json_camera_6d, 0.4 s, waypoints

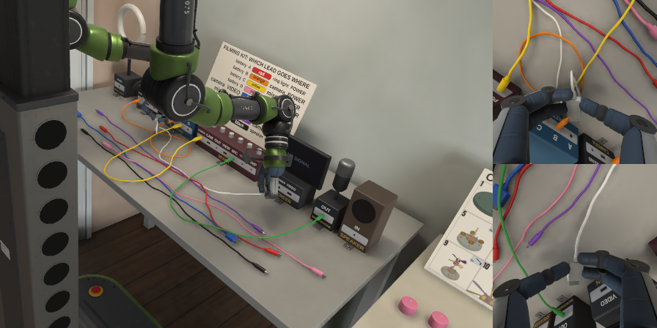R 54 87 1229, -16 84 52, -15 -54 83, 11, tips 0 -15 127, 12 12 129, -12 15 131. L -288 -139 1462, -13 86 50, -98 -17 3, 10, tips 0 14 127, 12 -11 129, -12 -15 131. Base. Camera 742, 18 -85 -50
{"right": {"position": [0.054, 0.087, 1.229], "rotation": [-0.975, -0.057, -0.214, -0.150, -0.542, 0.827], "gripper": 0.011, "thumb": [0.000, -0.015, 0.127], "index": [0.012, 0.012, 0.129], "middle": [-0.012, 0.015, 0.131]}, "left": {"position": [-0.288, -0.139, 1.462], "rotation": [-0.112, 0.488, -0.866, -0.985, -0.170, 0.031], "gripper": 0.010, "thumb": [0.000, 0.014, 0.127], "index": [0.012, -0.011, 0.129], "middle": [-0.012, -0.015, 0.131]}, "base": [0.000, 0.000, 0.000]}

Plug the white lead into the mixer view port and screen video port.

{"right": {"position": [0.070, 0.092, 1.243], "rotation": [-0.887, 0.104, -0.450, -0.431, -0.536, 0.726], "gripper": 0.000, "thumb": [0.000, -0.008, 0.124], "index": [0.012, 0.008, 0.128], "middle": [-0.012, 0.005, 0.125]}, "left": {"position": [-0.211, -0.094, 1.412], "rotation": [-0.379, 0.393, -0.838, -0.913, -0.306, 0.269], "gripper": 0.000, "thumb": [0.000, 0.004, 0.121], "index": [0.012, -0.003, 0.125], "middle": [-0.012, -0.003, 0.125]}, "base": [0.000, 0.000, 0.000]}
